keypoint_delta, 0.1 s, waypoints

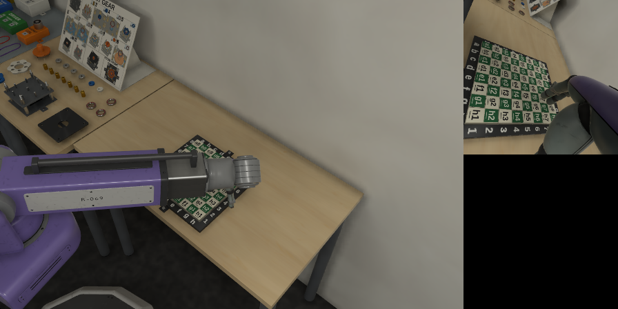R 5 975 746, -1 100 1, -27 -1 96, 93, tips 15 -9 122, 24 104 119, 7 105 123, -9 31 78, -19 32 70. Base. Camera 1907, 2 74 67, 100 -2 0

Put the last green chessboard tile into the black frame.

R503500499501499499502500499t500500500i500501500m500500500r500500499l500500500 B500500500
